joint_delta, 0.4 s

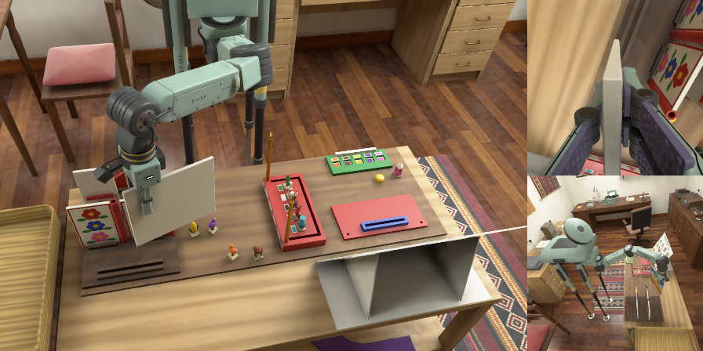R joints -13 115 90 60 67 98 16, 813 -223 1027, 4 -6 -100, -91 -41 -1, 8. Torso joints 613. Base. Camera 1439 -100 1782, -66 14 -74, 15 99 5

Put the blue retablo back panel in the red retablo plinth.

R297496419686502502322493 B500500500
